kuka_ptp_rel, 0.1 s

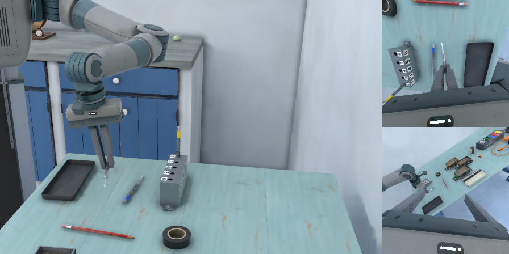R joints 62 39 -32 130 -113 88 59, 607 -120 343, 58 54 -61, 34 -84 -42, 128. L joints 77 31 -80 86 -107 100 -151, 675 226 80, 0 17 -99, -41 -90 -15, 9. Torso joints 716. Camera 1705 -50 613, -83 41 -38, 44 90 2

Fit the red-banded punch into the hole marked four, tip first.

L: PTP_REL {A1 0.56, A2 0.69, A3 1.26, A4 -1.65, A5 2.79, A6 -0.03, A7 -0.46}
L: GRIP(0.0)
